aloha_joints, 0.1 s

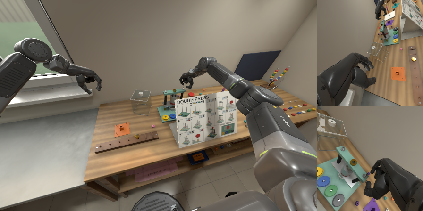R joints 82 44 -71 51 86 -60 -16, 658 -376 216, 0 0 -100, 94 34 0, 15, tips 17 26 107, 18 68 108, 6 43 74, -9 40 65, -21 39 59. L joints 87 35 -60 70 91 -80 -22, 588 175 333, 0 0 -100, -58 82 0, 27, tips 15 -26 125, 24 -68 125, 6 -68 125, -10 -40 66, -21 -39 59. Torso joints 355. Base. Head -15 42. Camera 78 -22 633, 71 -19 -68, -26 -97 0
[1.512, 0.615, -1.052, 1.227, 1.588, -1.398, -0.375, 0.28, 0.015, -0.026, 0.125, 0.024, -0.068, 0.125, 0.006, -0.068, 0.125, -0.010, -0.040, 0.066, -0.021, -0.039, 0.059, 1.428, 0.763, -1.238, 0.896, 1.505, -1.051, -0.276, 0.16, 0.017, 0.026, 0.107, 0.018, 0.068, 0.108, 0.006, 0.043, 0.074, -0.009, 0.040, 0.065, -0.021, 0.039, 0.059, 0.355, 0.000, 0.000, 0.000, -0.261, 0.734]

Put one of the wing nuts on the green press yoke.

[1.512, 0.614, -1.052, 1.225, 1.588, -1.397, -0.377, 0.28, 0.015, -0.026, 0.125, 0.024, -0.067, 0.125, 0.006, -0.068, 0.125, -0.010, -0.040, 0.066, -0.022, -0.039, 0.059, 1.455, 0.780, -1.269, 0.902, 1.535, -1.059, -0.282, 0.17, 0.017, 0.026, 0.106, 0.018, 0.068, 0.108, 0.007, 0.043, 0.074, -0.009, 0.041, 0.066, -0.021, 0.039, 0.059, 0.355, 0.000, 0.000, 0.000, -0.261, 0.734]
